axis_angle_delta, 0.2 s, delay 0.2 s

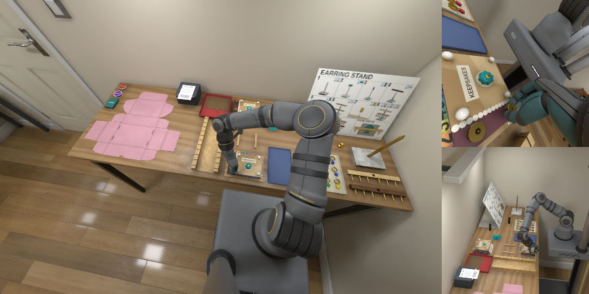R 295 168 42, 0 0 -100, -90 -44 0, 14, tips 13 26 105, 18 53 106, 4 53 105. Base. Head 9 60. Camera 6 170 708, 50 8 -86, 16 -99 0

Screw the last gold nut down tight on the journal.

position: -0.1 0.0 -0.1; rotation: 0.00 0.00 -1.00 50.7; gripper: 0.0; thumb: 0.2 1.5 -0.5; index: 0.0 -1.0 -0.3; middle: 0.0 -0.4 -0.2
base: 0.0 0.0 0.0
